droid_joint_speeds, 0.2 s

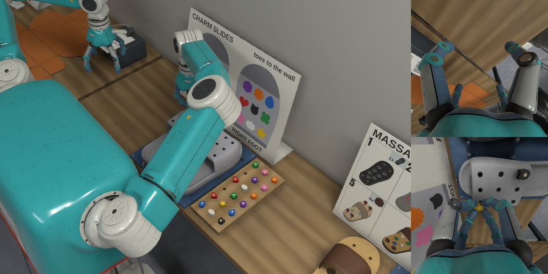R joints 114 11 -93 62 -63 79 111, 464 80 104, 0 0 -100, -74 67 0, 15, tips 0 -13 122, 14 0 123, 0 15 123, -14 0 123. L joints 104 97 -87 128 -69 86 -36, 346 350 157, -1 0 -100, 6 -100 0, 109, tips 0 61 123, 61 0 123, 0 -61 123, -61 0 123. Torso joints 357. Base. Camera -151 -773 1075, 42 54 -73, 78 -62 -1

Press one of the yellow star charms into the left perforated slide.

[0.00, 0.00, 0.00, 0.00, 0.00, 0.00, 0.00, 1.00, 0.000, 0.000, 0.000, 0.003, 0.005, 0.000, 0.005, -0.002, 0.001, -0.001, 0.005, 0.000, 0.00, 0.00, 0.00, 0.00, 0.00, 0.00, 0.00, 0.14, 0.000, 0.000, 0.000, 0.000, 0.000, 0.000, 0.000, 0.000, 0.000, 0.000, 0.000, 0.000, 0.000, 0.000, 0.000, 0.00]
